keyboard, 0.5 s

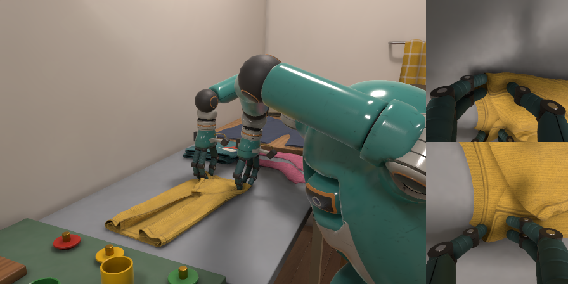R -22 405 1117, -1 100 -2, -54 -2 -84, 28, tips 0 -24 145, 12 21 147, -12 21 146. L 90 406 1037, -12 99 10, -56 1 -83, 28, tips 0 23 145, 12 -22 147, -12 -23 146. Base. Camera 425, 0 26 97, 100 1 0

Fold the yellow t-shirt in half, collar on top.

R> a5 f1 s8 x17 thumb 0 6 1 index 0 -7 0 middle 0 -7 0 L> a6 s8 x15 thumb 0 -5 -1 index 0 6 0 middle 0 5 0
